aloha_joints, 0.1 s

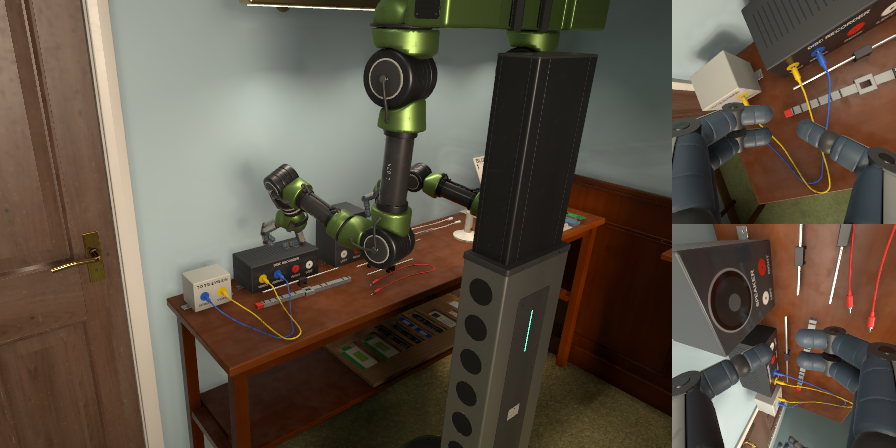R joints -20 -17 119 -10 -40 -158, 479 -86 200, 36 20 -91, -93 -6 -37, 20, tips 0 -19 130, 12 19 131, -12 18 131. L joints 15 -5 115 27 -110 43, 485 277 197, 49 13 -86, -47 -80 -38, 21, tips 0 20 130, 12 -18 131, -12 -18 131. Torso joints 789. Base. Camera -716 1006 820, 73 -58 -37, -61 -79 2
[0.261, -0.088, 2.009, 0.463, -1.923, 0.748, 0.17, 0.000, 0.020, 0.130, 0.012, -0.018, 0.131, -0.012, -0.018, 0.131, -0.345, -0.297, 2.084, -0.178, -0.704, -2.763, 0.16, 0.000, -0.019, 0.130, 0.012, 0.019, 0.131, -0.012, 0.018, 0.131, 0.789, 0.000, 0.000, 0.000]

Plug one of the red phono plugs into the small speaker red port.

[0.259, -0.088, 2.009, 0.464, -1.922, 0.750, 0.16, 0.000, 0.020, 0.130, 0.012, -0.018, 0.131, -0.012, -0.018, 0.131, -0.343, -0.297, 2.084, -0.176, -0.704, -2.766, 0.16, 0.000, -0.020, 0.129, 0.012, 0.019, 0.131, -0.012, 0.018, 0.131, 0.789, 0.000, 0.001, 0.000]
